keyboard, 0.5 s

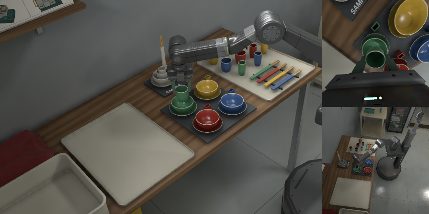R -13 1020 1358, 0 100 0, 100 0 1, 56. Base. Camera 1155, -7 63 77, 99 11 0

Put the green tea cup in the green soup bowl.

> a1 f47 x10
